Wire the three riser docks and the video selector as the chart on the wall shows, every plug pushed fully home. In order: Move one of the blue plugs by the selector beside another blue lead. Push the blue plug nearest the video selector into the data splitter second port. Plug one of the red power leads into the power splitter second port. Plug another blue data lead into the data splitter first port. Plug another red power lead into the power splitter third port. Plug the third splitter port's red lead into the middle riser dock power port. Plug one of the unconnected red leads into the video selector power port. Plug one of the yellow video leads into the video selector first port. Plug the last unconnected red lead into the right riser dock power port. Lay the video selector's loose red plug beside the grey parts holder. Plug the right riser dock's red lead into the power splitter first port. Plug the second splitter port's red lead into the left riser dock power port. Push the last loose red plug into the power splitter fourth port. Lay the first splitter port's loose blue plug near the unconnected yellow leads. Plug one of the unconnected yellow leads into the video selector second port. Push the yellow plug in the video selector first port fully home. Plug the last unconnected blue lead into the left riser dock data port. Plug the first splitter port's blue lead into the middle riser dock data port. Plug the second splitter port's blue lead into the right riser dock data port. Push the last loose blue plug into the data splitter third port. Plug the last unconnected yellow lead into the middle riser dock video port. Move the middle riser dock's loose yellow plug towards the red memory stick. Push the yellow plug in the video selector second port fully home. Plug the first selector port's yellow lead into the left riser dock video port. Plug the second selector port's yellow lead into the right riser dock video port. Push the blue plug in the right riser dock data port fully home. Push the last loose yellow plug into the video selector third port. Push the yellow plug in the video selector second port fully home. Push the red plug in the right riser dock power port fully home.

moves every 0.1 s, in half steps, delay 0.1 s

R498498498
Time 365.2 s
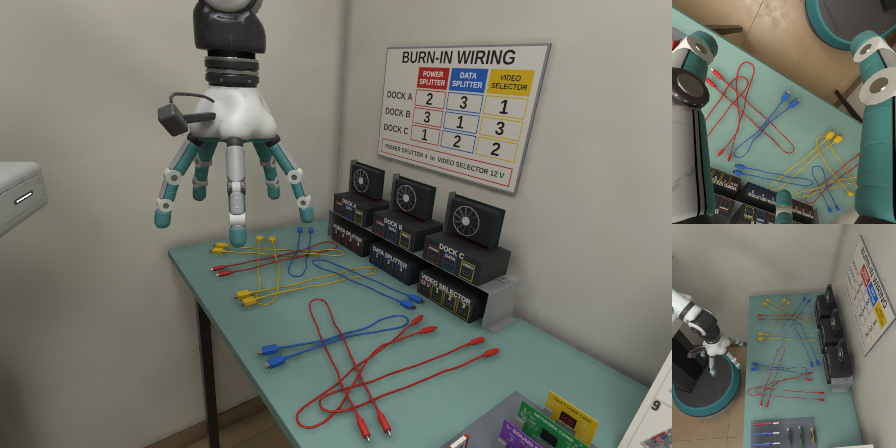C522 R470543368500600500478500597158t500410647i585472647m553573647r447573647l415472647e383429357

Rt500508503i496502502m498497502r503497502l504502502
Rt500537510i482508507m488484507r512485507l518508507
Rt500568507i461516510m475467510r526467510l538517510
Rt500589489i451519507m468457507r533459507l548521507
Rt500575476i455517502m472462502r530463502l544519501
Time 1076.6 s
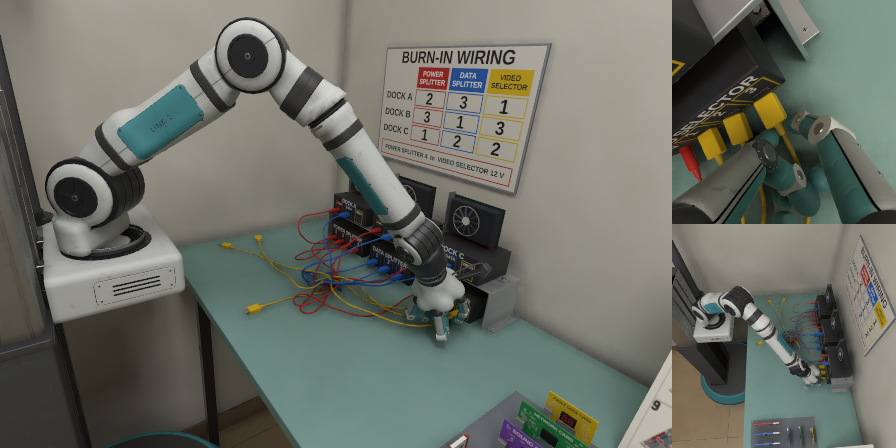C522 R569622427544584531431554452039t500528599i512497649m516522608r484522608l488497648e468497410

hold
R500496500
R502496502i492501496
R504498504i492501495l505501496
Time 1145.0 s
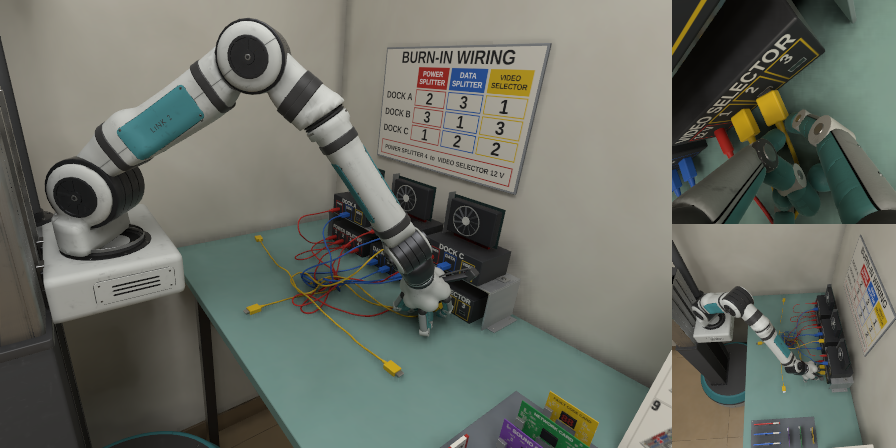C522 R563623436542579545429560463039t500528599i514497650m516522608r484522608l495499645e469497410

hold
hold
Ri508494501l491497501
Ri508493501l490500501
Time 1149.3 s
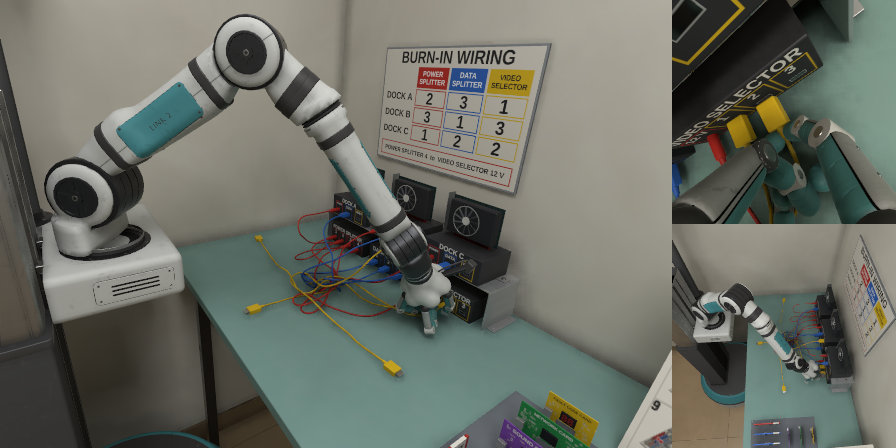C522 R565622435547580538434560456039t500528599i508501646m516522608r484522608l491501646e467496412

R506494506
R511492507
R513492509
R513492511
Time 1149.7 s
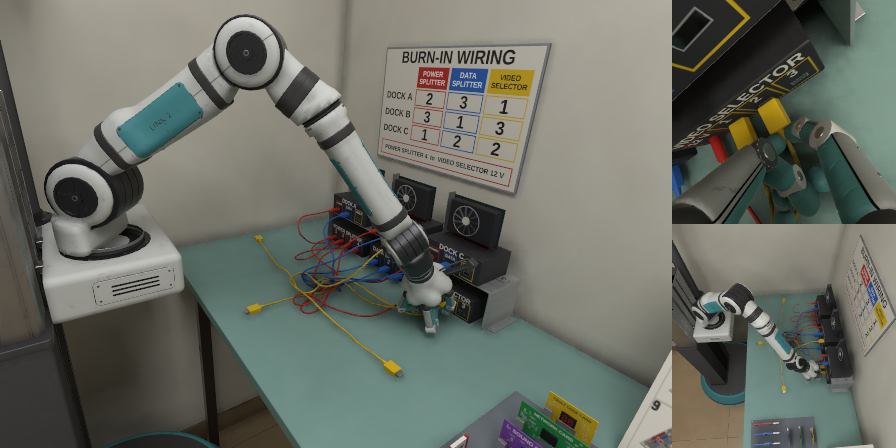C522 R566621436547580538434560456039t500528600i508503646m516522608r484522608l491503646e468496412

R513492511
R515492511
R517492513i493489497l509489497
R517494513i491487496l511488496
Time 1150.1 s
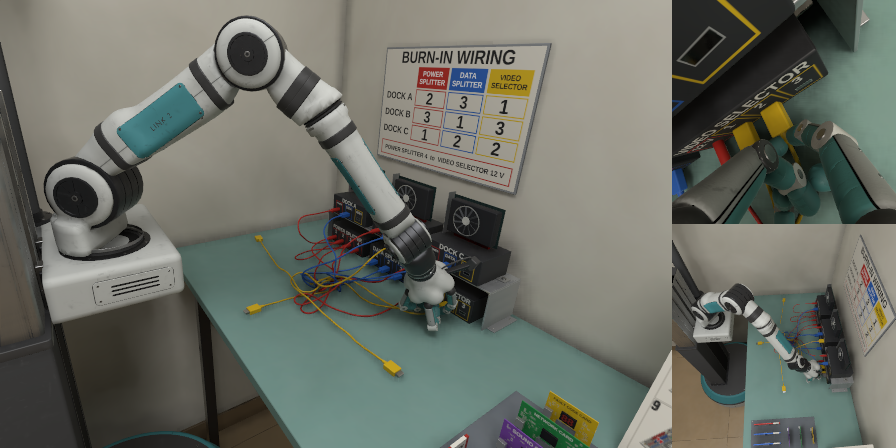C522 R567621437547580538433560456039t500528600i508507644m516522608r484522608l491507645e468497412

R517494513i490488496l512489495
Ri488489496l514489494
Ri486489496l515490494
Ri485490495l516490494
R513494509
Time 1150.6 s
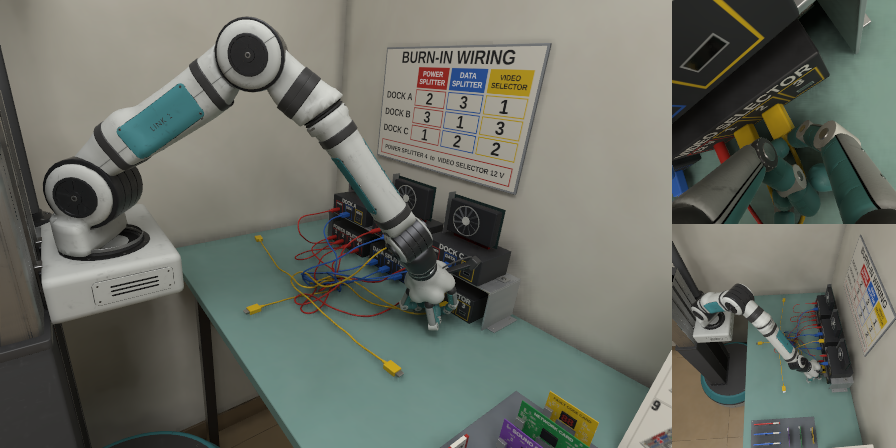C522 R567621437547580538433560456039t500528600i508508644m516522608r484522608l491508644e468497413

R502498504
R494502496
R496500496i494489499l506489499
Ri490488496l510488496
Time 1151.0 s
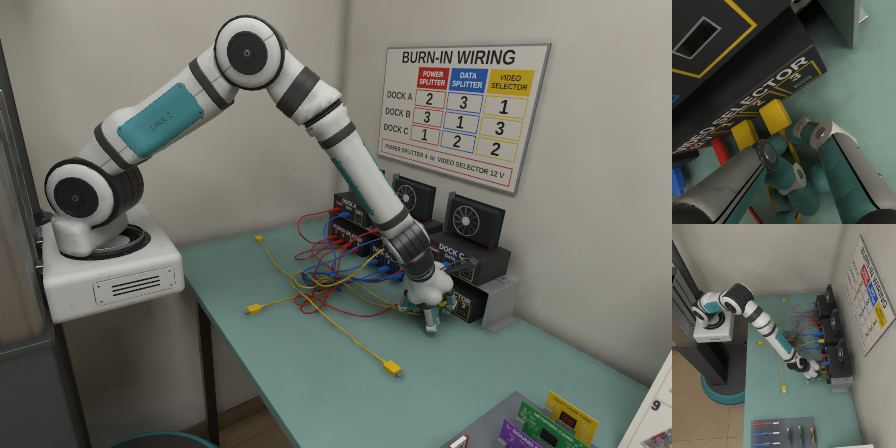C522 R565622436547580538434560456039t500528600i509502646m516522608r484522608l491502646e468496412

Ri488489494l513489494
Ri485490491l516490491
Ri482491489l519492489
Ri479493487l522493487
